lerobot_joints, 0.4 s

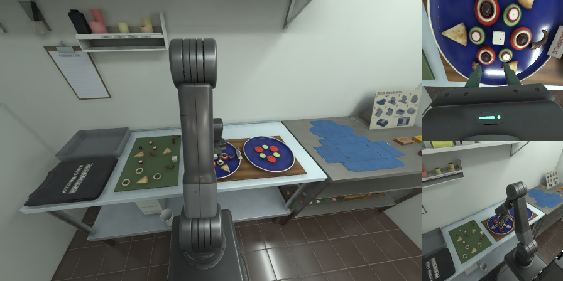R joints 4 35 106 -1 39 -11, 450 -97 97, 0 -1 -100, 13 -99 1, 50. Torso joints 520. Base. Head -7 42. Camera -85 -11 718, 74 -9 -67, -12 -99 0
{"j1.pos": 4.4, "j2.pos": 35.0, "j3.pos": 105.9, "j4.pos": -0.7, "j5.pos": 39.0, "j6.pos": -11.5, "grip.pos": 46, "t1.pos": 519.7, "forward.pos": 0.0, "left.pos": 0.0, "turn_left.pos": 0.0, "pan.pos": -6.9, "tilt.pos": 42.0}

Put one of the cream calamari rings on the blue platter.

{"j1.pos": -12.6, "j2.pos": 33.2, "j3.pos": 109.7, "j4.pos": -0.4, "j5.pos": 37.2, "j6.pos": 8.2, "grip.pos": 46, "t1.pos": 519.7, "forward.pos": 0.0, "left.pos": 0.1, "turn_left.pos": 0.0, "pan.pos": -6.8, "tilt.pos": 42.0}
